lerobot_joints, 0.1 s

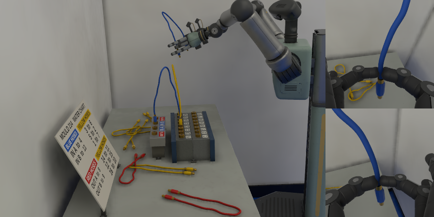R joints 146 37 -115 120 -65 -26 -101, 642 -163 413, 94 0 -35, 1 -100 0, 0, tips 0 -11 128, 23 77 145, 0 7 131, -23 77 146. L joints 147 18 -114 112 -68 -21 -87, 642 56 415, 93 0 -36, 0 -100 0, 1, tips 0 11 128, 23 -88 141, 0 -8 130, -23 -78 145. Torso joints 621. Base. Camera 126 2086 726, 27 -92 -30, -96 -27 -5
{"right_j1.pos": 145.9, "right_j2.pos": 37.3, "right_j3.pos": -115.4, "right_j4.pos": 120.0, "right_j5.pos": -64.8, "right_j6.pos": -25.8, "right_j7.pos": -101.1, "right_grip.pos": 0, "right_thumb_x.pos": 0.0, "right_thumb_y.pos": -11.4, "right_thumb_z.pos": 128.5, "right_index_x.pos": 23.0, "right_index_y.pos": 76.9, "right_index_z.pos": 145.4, "right_middle_x.pos": 0.0, "right_middle_y.pos": 6.7, "right_middle_z.pos": 130.5, "right_ring_x.pos": -23.0, "right_ring_y.pos": 77.5, "right_ring_z.pos": 145.6, "left_j1.pos": 146.5, "left_j2.pos": 17.7, "left_j3.pos": -114.3, "left_j4.pos": 112.1, "left_j5.pos": -68.0, "left_j6.pos": -21.4, "left_j7.pos": -87.3, "left_grip.pos": 1, "left_thumb_x.pos": 0.0, "left_thumb_y.pos": 11.4, "left_thumb_z.pos": 128.5, "left_index_x.pos": 23.0, "left_index_y.pos": -88.3, "left_index_z.pos": 140.5, "left_middle_x.pos": 0.0, "left_middle_y.pos": -7.6, "left_middle_z.pos": 130.1, "left_ring_x.pos": -23.0, "left_ring_y.pos": -78.4, "left_ring_z.pos": 145.3, "t1.pos": 620.6, "forward.pos": 0.0, "left.pos": 0.0, "turn_left.pos": 0.0}

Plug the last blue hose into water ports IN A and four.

{"right_j1.pos": 145.6, "right_j2.pos": 37.8, "right_j3.pos": -115.9, "right_j4.pos": 118.9, "right_j5.pos": -62.1, "right_j6.pos": -32.8, "right_j7.pos": -103.7, "right_grip.pos": 0, "right_thumb_x.pos": 0.0, "right_thumb_y.pos": 4.1, "right_thumb_z.pos": 118.5, "right_index_x.pos": 23.0, "right_index_y.pos": 77.5, "right_index_z.pos": 145.3, "right_middle_x.pos": 0.0, "right_middle_y.pos": -17.2, "right_middle_z.pos": 112.0, "right_ring_x.pos": -23.0, "right_ring_y.pos": 76.7, "right_ring_z.pos": 145.8, "left_j1.pos": 146.6, "left_j2.pos": 17.8, "left_j3.pos": -115.4, "left_j4.pos": 111.1, "left_j5.pos": -66.6, "left_j6.pos": -28.8, "left_j7.pos": -88.1, "left_grip.pos": 0, "left_thumb_x.pos": 0.0, "left_thumb_y.pos": -4.9, "left_thumb_z.pos": 117.0, "left_index_x.pos": 23.0, "left_index_y.pos": -88.5, "left_index_z.pos": 140.7, "left_middle_x.pos": 0.0, "left_middle_y.pos": 19.3, "left_middle_z.pos": 109.2, "left_ring_x.pos": -23.0, "left_ring_y.pos": -78.1, "left_ring_z.pos": 145.5, "t1.pos": 621.4, "forward.pos": -0.1, "left.pos": 0.0, "turn_left.pos": 0.0}
